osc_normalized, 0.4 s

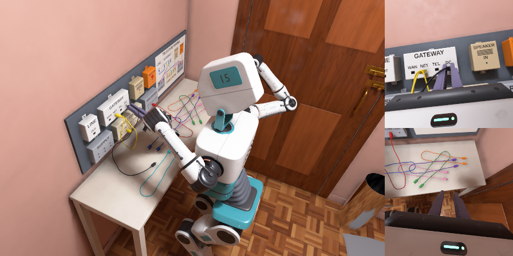R 201 -530 230, 48 -13 -87, -26 -97 0, 31. L 571 -16 264, 93 2 38, 2 -100 1, 12. Base. Camera -148 877 1117, 29 -70 -66, -90 -43 6

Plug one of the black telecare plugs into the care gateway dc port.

[0.000, 0.000, 0.000, 0.000, 0.000, 0.000, 0.52, 0.032, 0.000, 0.006, 0.000, 0.000, 0.000, 1.00, -0.002, 0.000, 0.000]
